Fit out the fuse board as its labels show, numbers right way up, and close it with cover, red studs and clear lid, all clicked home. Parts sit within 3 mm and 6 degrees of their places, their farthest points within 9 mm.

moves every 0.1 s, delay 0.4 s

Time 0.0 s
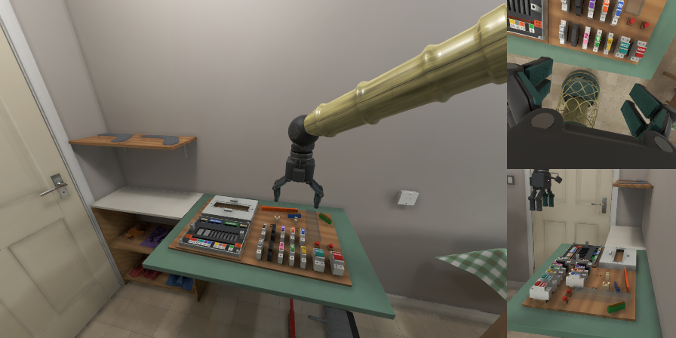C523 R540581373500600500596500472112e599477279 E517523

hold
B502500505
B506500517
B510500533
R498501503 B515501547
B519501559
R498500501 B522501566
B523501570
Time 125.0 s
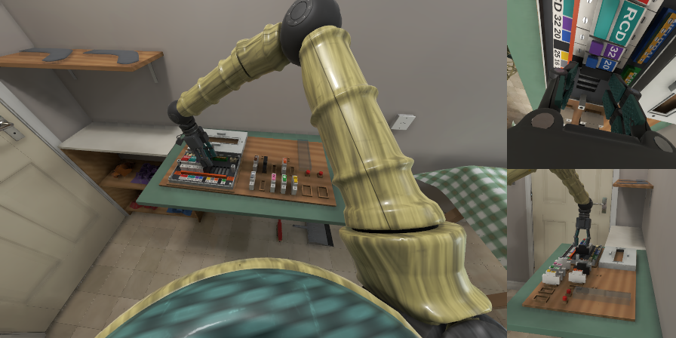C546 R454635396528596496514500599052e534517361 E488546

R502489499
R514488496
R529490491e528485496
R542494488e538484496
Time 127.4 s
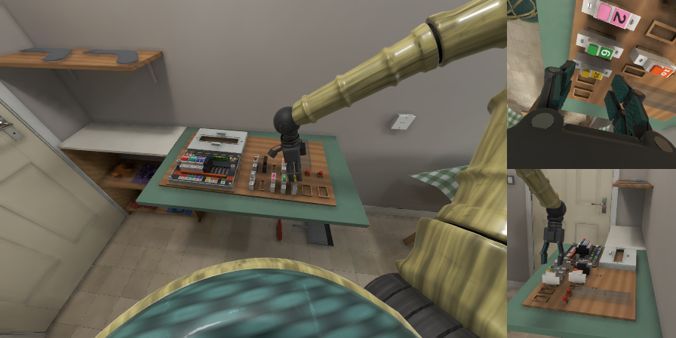C546 R547628370527596496513500599060e618499333 E488546

hold
hold
hold
R500503501
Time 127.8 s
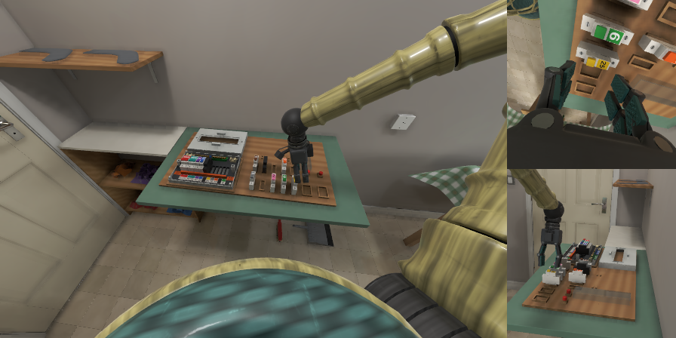C546 R553629369527596496513500599060e623499330 E488546

R500506501
R500511501
R501514501
R500515501
R500512500e499507507
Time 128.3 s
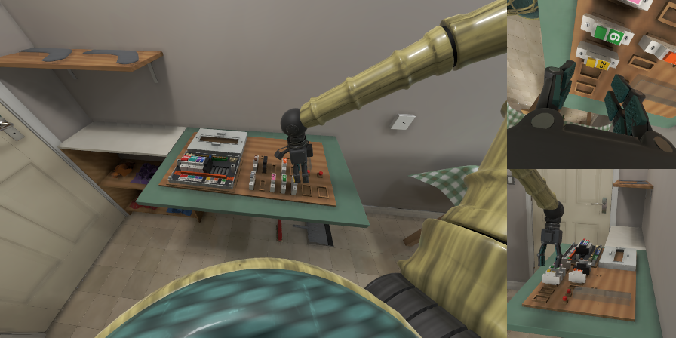C546 R553629369527596496513500599060e623499331 E488546

R500506500
R500502499
hold
R499500500500500500460
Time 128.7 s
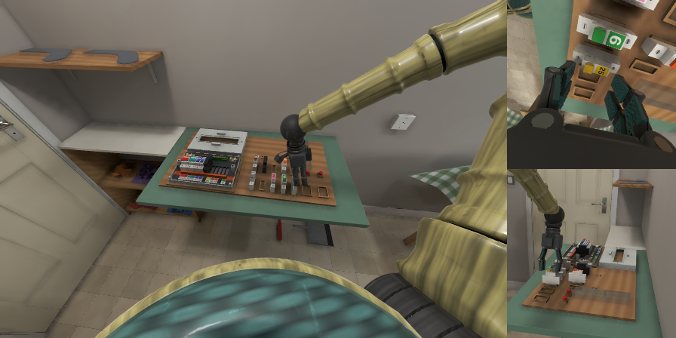C546 R554635369528596496513500599060e621501334 E488546

R500500500500500500460
R500500500500500500460
R500500500500500500460
R499500500500500500490
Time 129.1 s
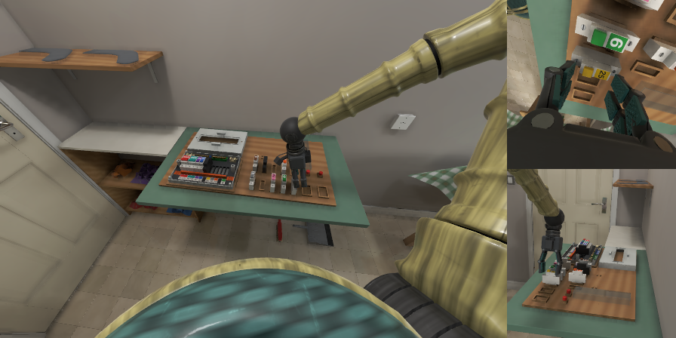C546 R554637369527596496513500599060e621502335 E488546

R499500500500500500490
R500500499500500500490
hold
hold
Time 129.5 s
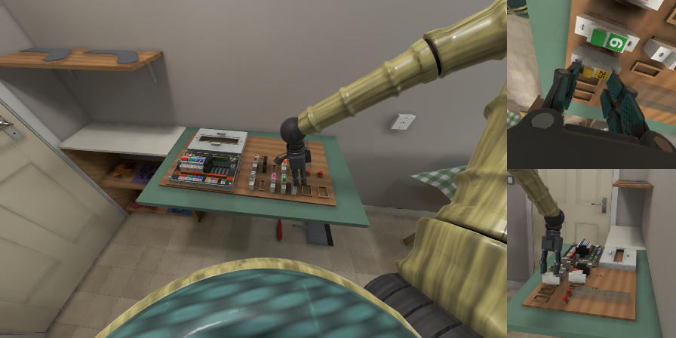C546 R554637369527596496513500599044e621502335 E488546

R499500500
hold
hold
hold
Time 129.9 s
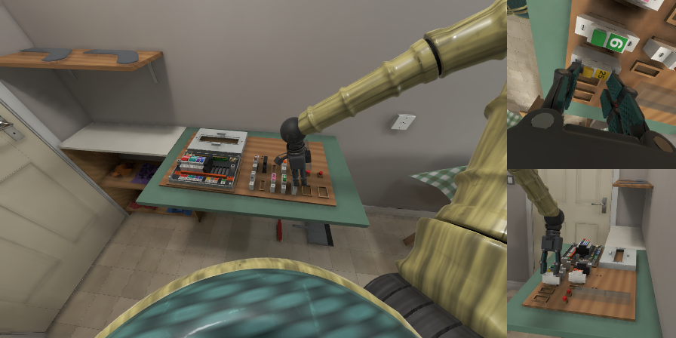C546 R554637369527596496513500599044e621502335 E488546

R500494500
R500485500
R499471500e509490484
R497460500e509486479
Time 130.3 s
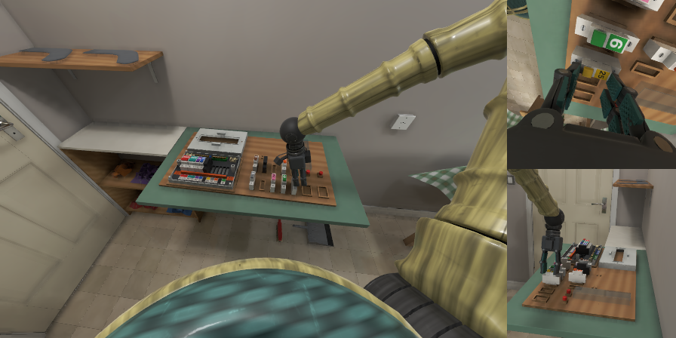C546 R554637369528596496513500599044e621502335 E488546

R488455503e500483483
R475458507e486483493
R460474512e468486510
R450490515e454491523
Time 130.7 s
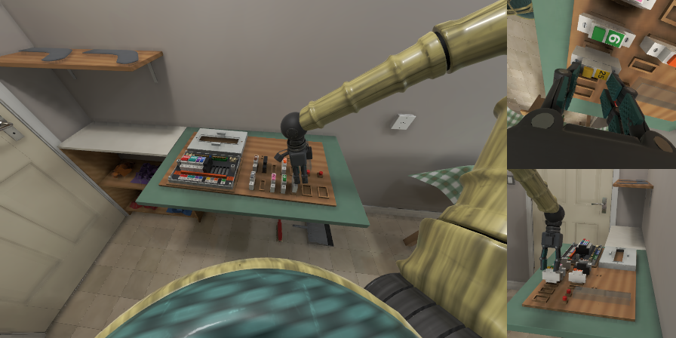C546 R554632369527596496513500599044e623500331 E488546

R445500516e449496528
R445502516e450500527
R446502516e451502525
R445502516e451504523
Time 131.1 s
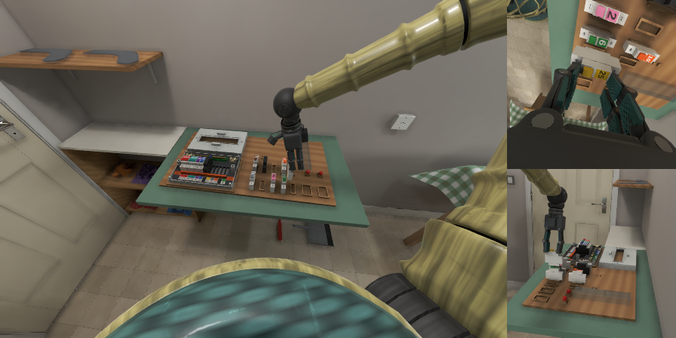C546 R544614372527596496513500599044e617493328 E488546

R445503516e451506521
R445503516e451508519
R445503516e452509518
R445503516e453511516
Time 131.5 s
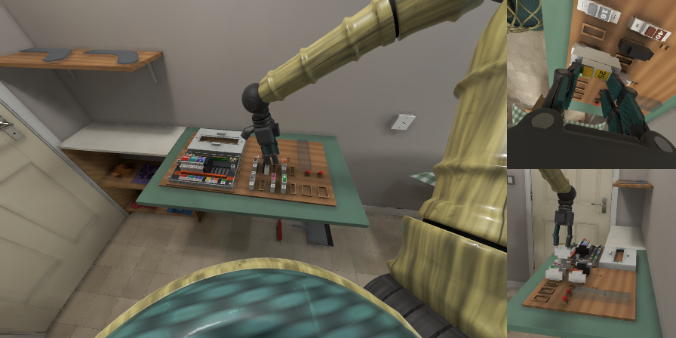C546 R520614378528596496513500599044e595492339 E488546

R445502516e453513515
R446503516e453514513
R446504516501501500500e453516512
R448507516
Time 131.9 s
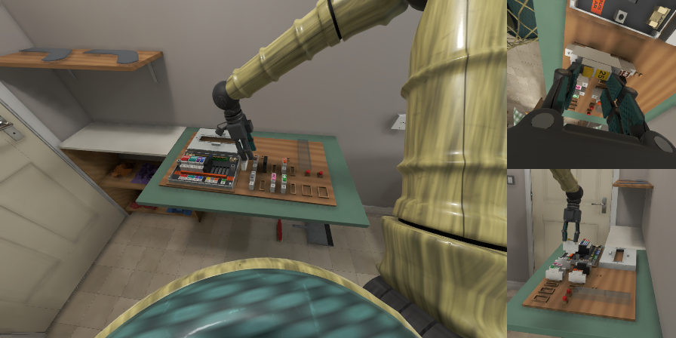C546 R497615385528596496513501599044e574495347 E488546

R463519511
R478531505
R487531503
R488523503e488516509
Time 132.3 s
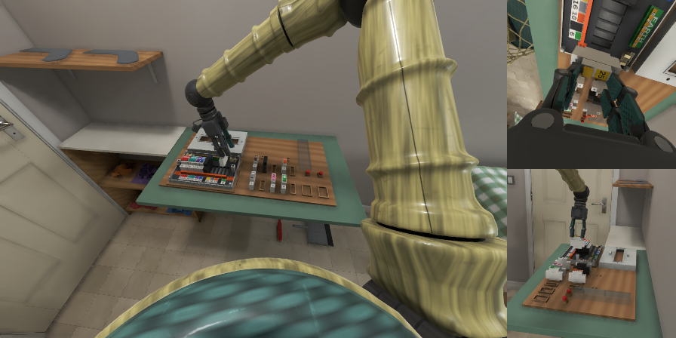C546 R473616392528596496514501599044e553501353 E488546

R492514501e494511506
R497507500
hold
R501501500
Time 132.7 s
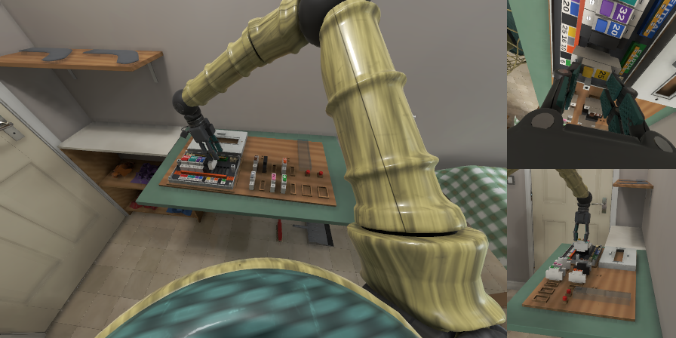C546 R461626394528596496514500599044e539509356 E488546

hold
hold
hold
R498499500500499501500
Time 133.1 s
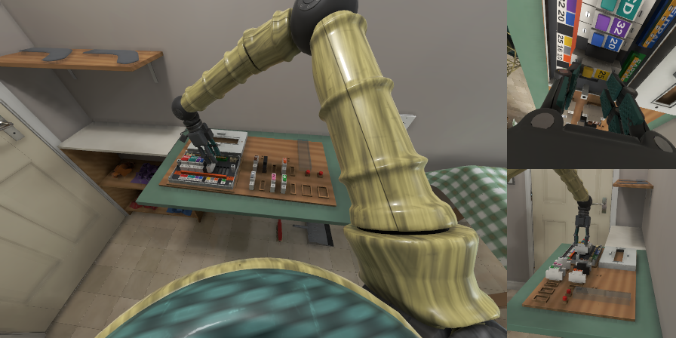C546 R459630395528596496514500599044e538512358 E488546

R497500501
R498501501
R499501500
R500501499
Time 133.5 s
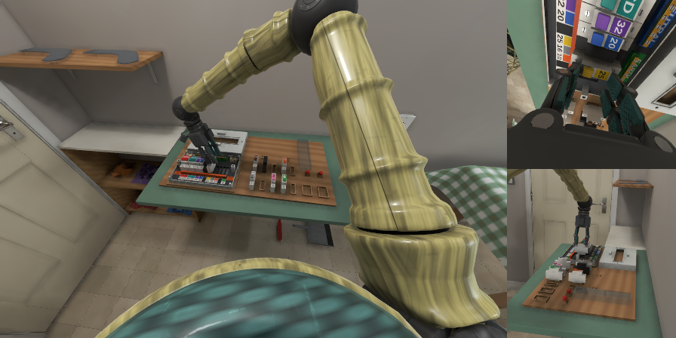C546 R459631395528596496514500599044e538512358 E488546

R500502499
R500504500
R499506500
R499506500
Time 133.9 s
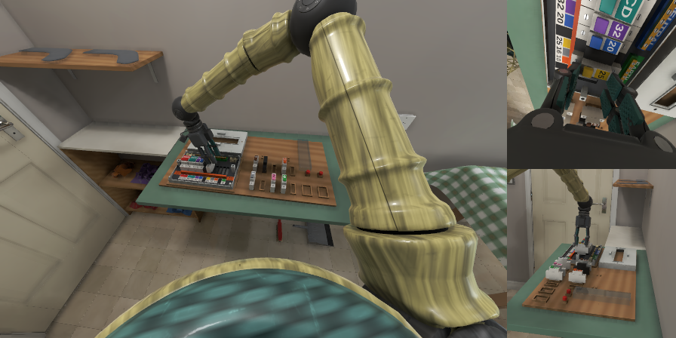C546 R458631395527596496513500599044e538513358 E488546

R500506500
hold
R500501499
hold
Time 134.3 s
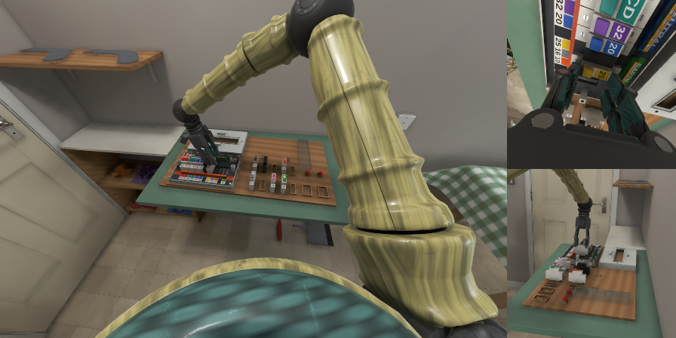C546 R458633395527596496513500599044e537513359 E488546

hold
R500504500
R500508500
R500512500
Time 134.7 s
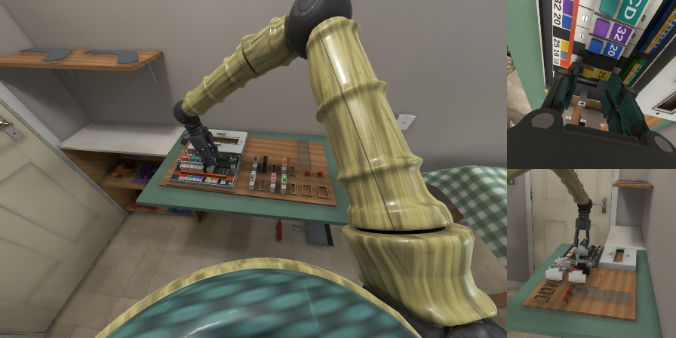C546 R458635395527596496513500599044e536514359 E488546

R500516500
R500516500500500500500
hold
hold
R499508499
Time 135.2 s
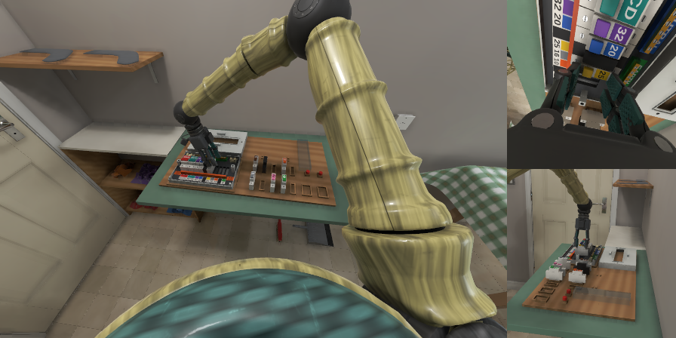C546 R458635396527596497513500599044e536514360 E488546

R500503500e500502501
R500500500e501502501
R500498500
hold
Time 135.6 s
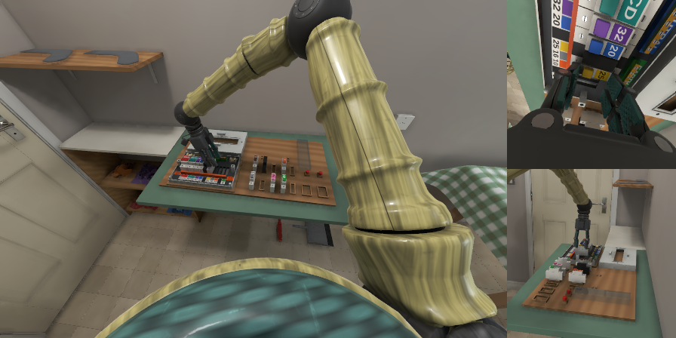C546 R458635396526597497513499599044e536514360 E488546

hold
R499498500500500499510
R499498500500500499508
R500499499
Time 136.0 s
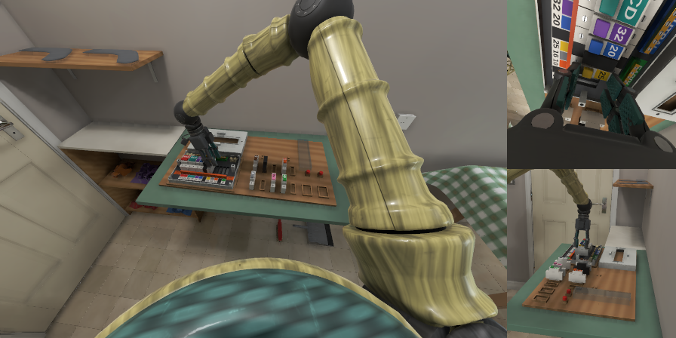C546 R459635395526596497513499599044e537514359 E488546

hold
hold
hold
hold
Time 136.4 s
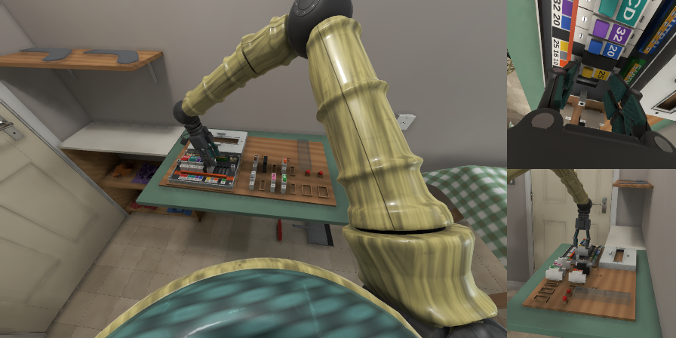C546 R458634395527596497513499599054e536514359 E488546

hold
hold
R500494500
R501489499
R510485495
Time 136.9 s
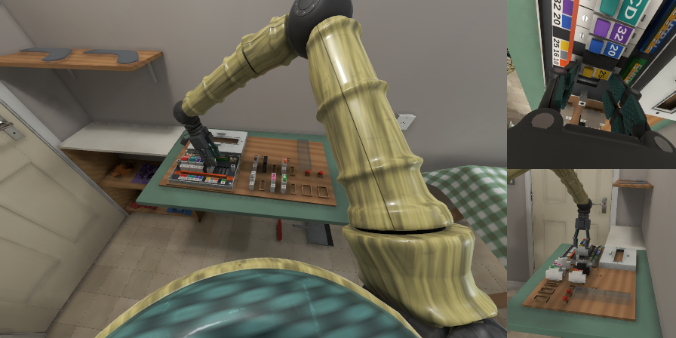C546 R459635395527596497513499599052e536514359 E488546

R521485491
R534490486e532484495
R544496481499500500508
R548500479
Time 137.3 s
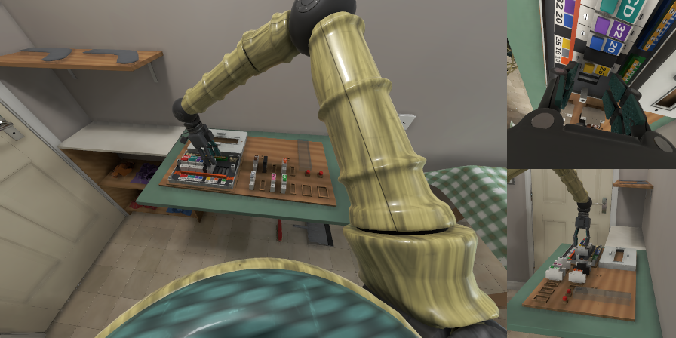C546 R459632395527596497513499599052e537512358 E488546

R549500479e540484490
R548500479e540486490
R548500479e539488489
R546499480e537489488
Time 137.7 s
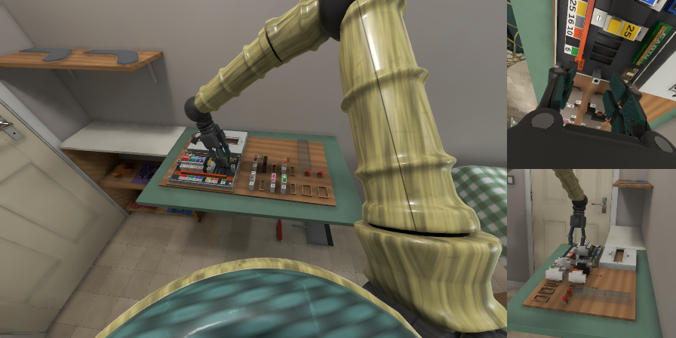C546 R475629388527596497513500599059e549505356 E488546

R540499482e533491488
R530500487e524494491
R520500491e515497494
R510501496e507499498
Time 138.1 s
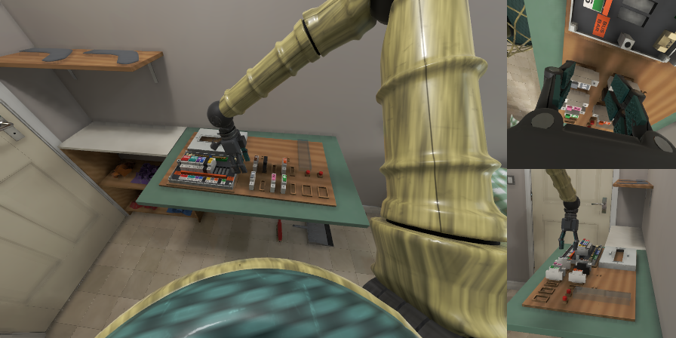C546 R496629380527596497513500599060e567499351 E488546

Re501501500
hold
R499500500
hold
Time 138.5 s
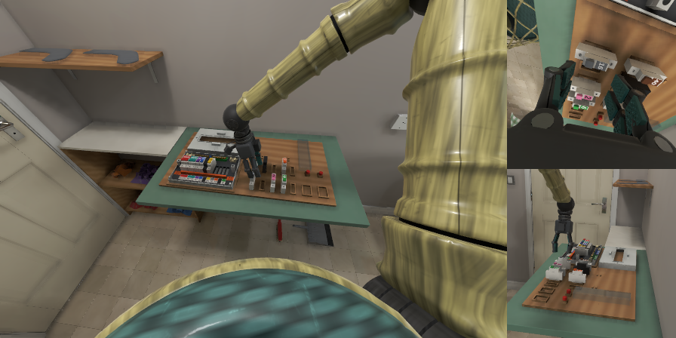C546 R508629375527596497513500599060e579496347 E488546

hold
R500503500
R500507500
R501511500
R501514500
R500514500
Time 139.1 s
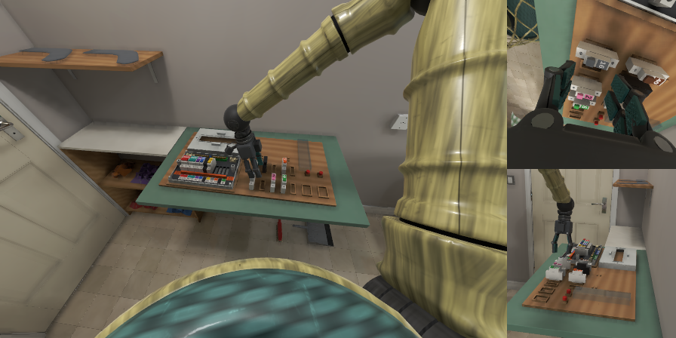C546 R508629375527596496513500599060e579496347 E488546

R500511500
R500506500
R500503500
hold
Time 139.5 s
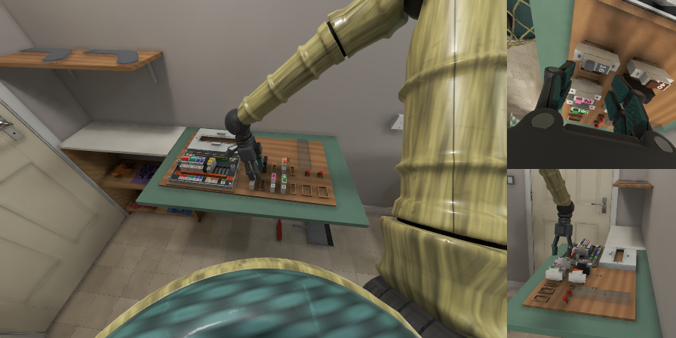C546 R508633375527596496513500599060e577497349 E488546

hold
R499499500500500500460
R500499500500500500460
R500500500500500500460
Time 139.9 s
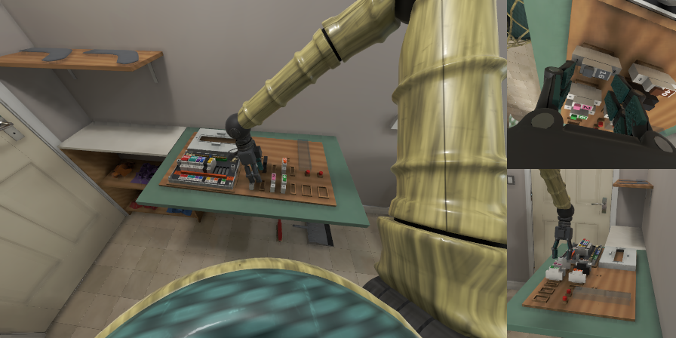C546 R508636375527596496513500599060e576499350 E488546

R500501499500500500490
R500500499500500499490
R500500500500500499490
R500500500e503503502
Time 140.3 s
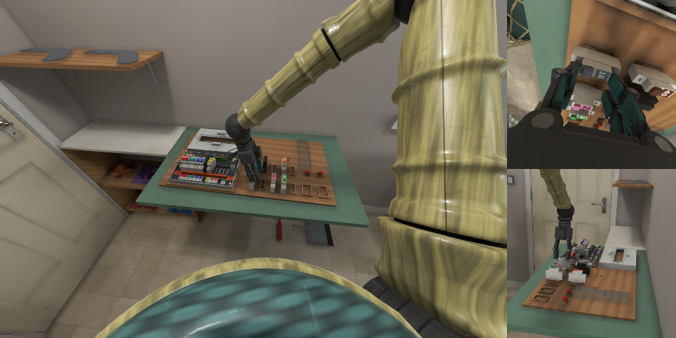C546 R508636375527596496513500599044e576499350 E488546

R500500500500500500500e503503502
hold
hold
hold
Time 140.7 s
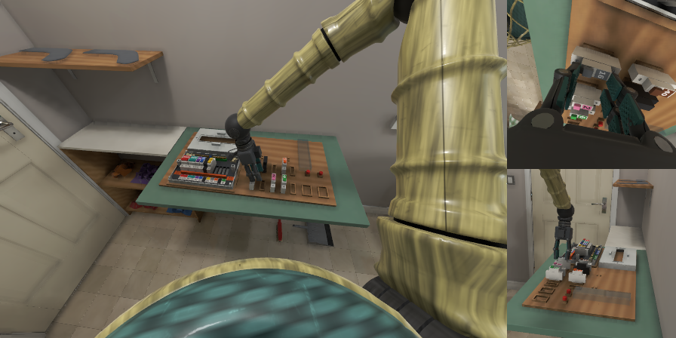C546 R508636375528596496513500599044e576499350 E488546

R500495500
R500489500
R498477500
R494468502
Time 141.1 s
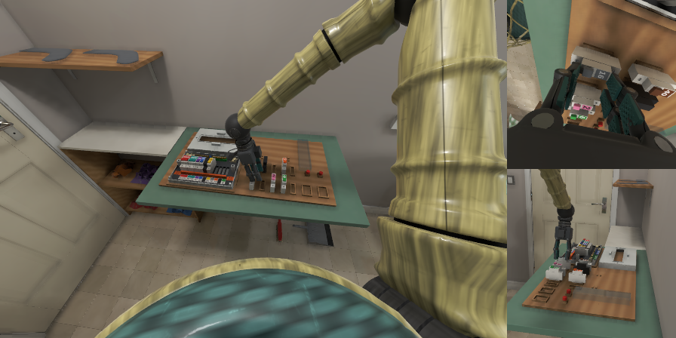C546 R508636375527596496513500599044e576499351 E488546

R482466508e498491493
R470470515
R461482520
R456492522
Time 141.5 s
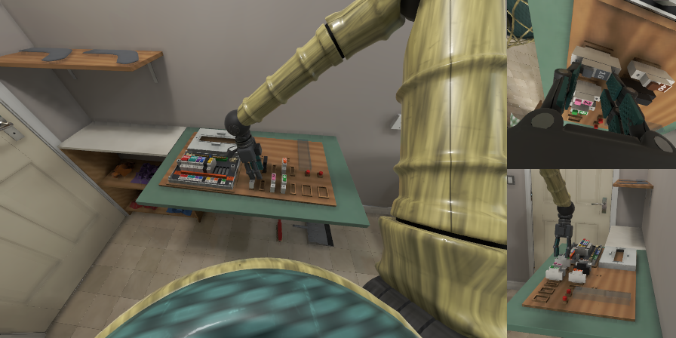C546 R508632375527596496513500599044e577497348 E488546

R454498522e462513514
R454500523e463516514
R455502522e463516512
R457503521e463516511
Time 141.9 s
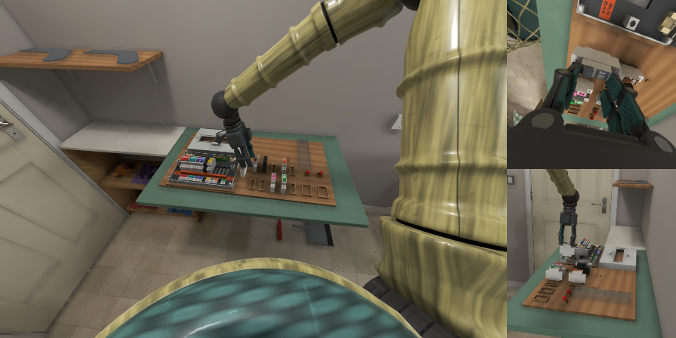C546 R496620381528596496513500599044e572495347 E488546

R467512514e470516510
R478522507e477517509
R486524503e483515508
R488519502
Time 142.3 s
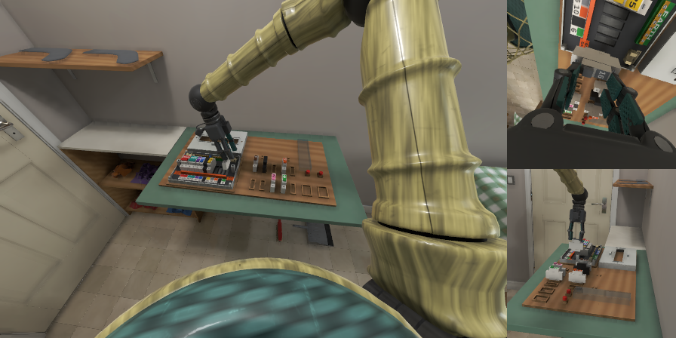C546 R479619389528596496513501599044e555501353 E488546

R493511500
R498506499
R500502500
R500501500
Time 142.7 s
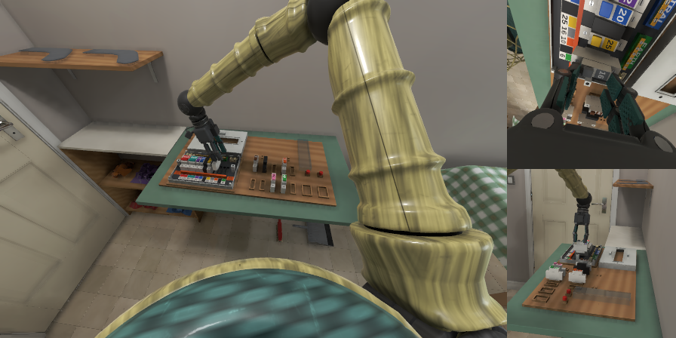C546 R465627394528596496513500599044e543508357 E488546

hold
R500500500
hold
hold
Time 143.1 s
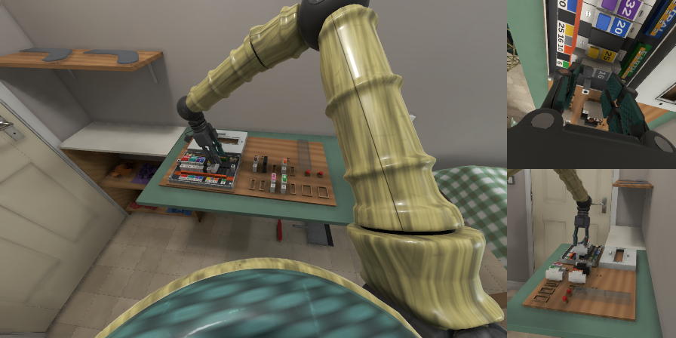C546 R464630394528596496513500599044e541510358 E488546

hold
R498500500
R496501500501500501500
R497502500
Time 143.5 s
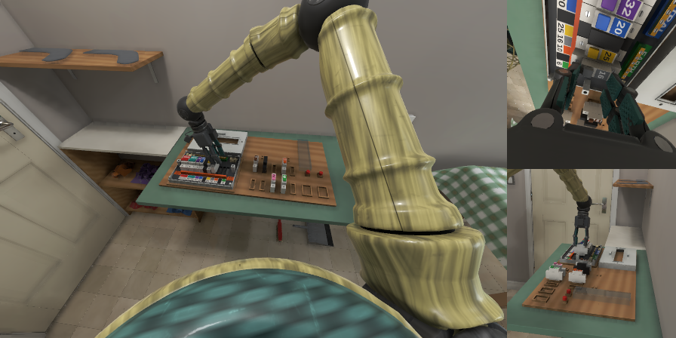C546 R464631394528596496513500599044e541510358 E488546

R499502500
R500502500
R500502500
R500504499
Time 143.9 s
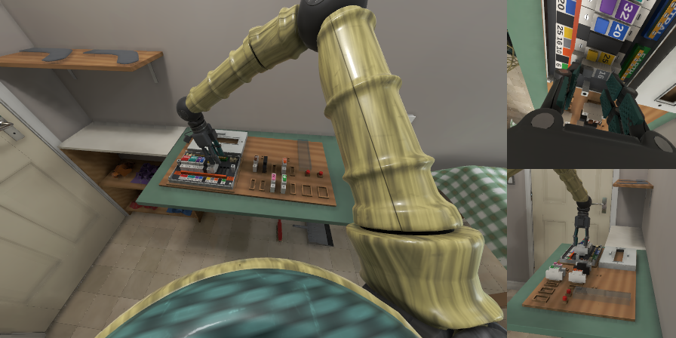C546 R463631394527596497513499599044e541510358 E488546

R500505499
R500507500
R500506500
R500504500
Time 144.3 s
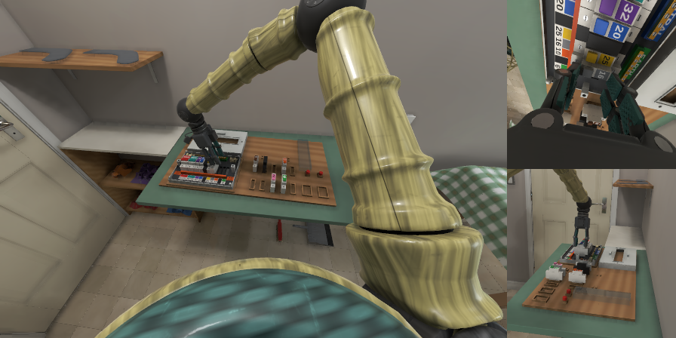C546 R463632395527596497513499599044e540511358 E488546

hold
hold
R500505500
R500509500
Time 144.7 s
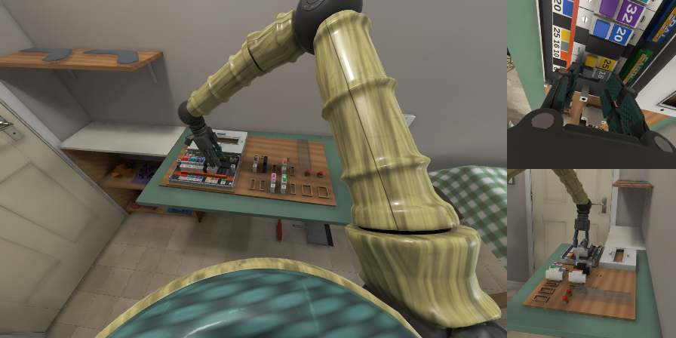C546 R463635394527596497513499599044e540512358 E488546

R500513500
R500516500e498510505
R500517500
hold
R499513499
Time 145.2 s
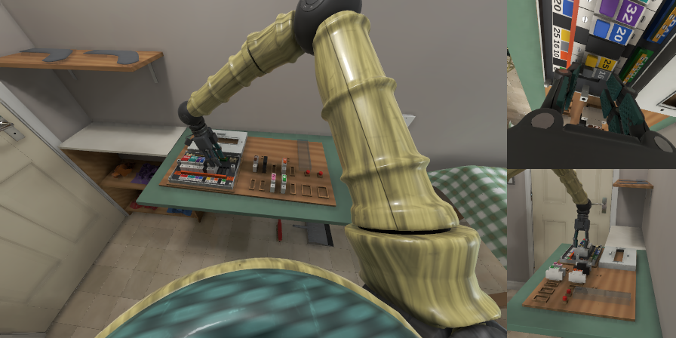C546 R463635395527596497513499599044e539512359 E488546

hold
hold
R499508499
R499503499
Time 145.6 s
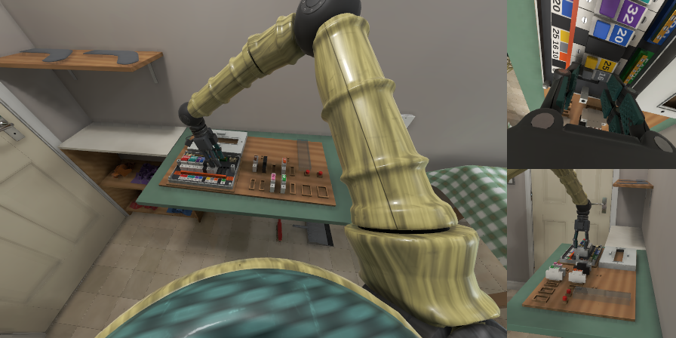C546 R462636395526597498513499599045e539513360 E488546

R500500500
R500499500
R500498500
hold
hold
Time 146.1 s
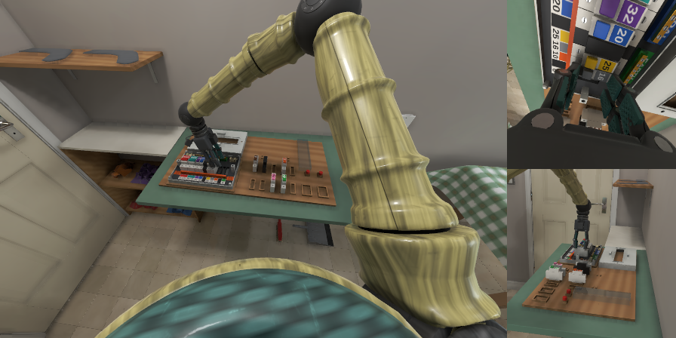C546 R463636395526597498513499599044e540512359 E488546

R499498499499500499510
R499498499499500499508
R500499500
hold
hold
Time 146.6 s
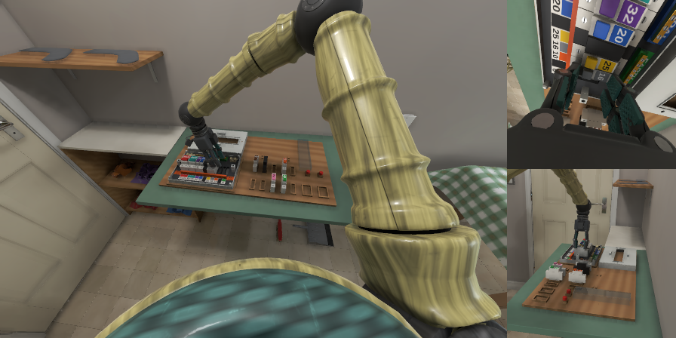C546 R463636395526597498513499599044e540512359 E488546

hold
R500494499
R502488499
R513485500
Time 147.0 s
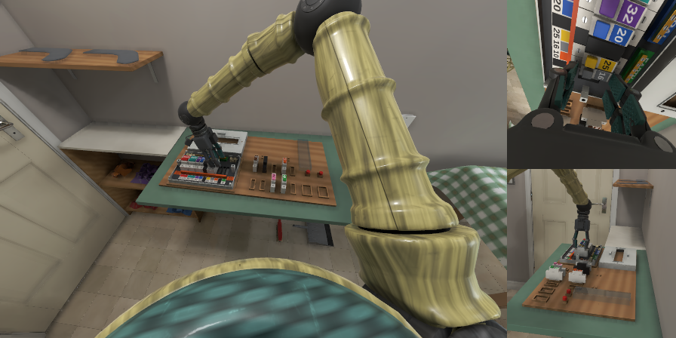C546 R463635395527596497513500599052e539512359 E488546

R528486501e527489497
R543490501e538488497
R553496501500500500508e543489496
R555499501e545491495
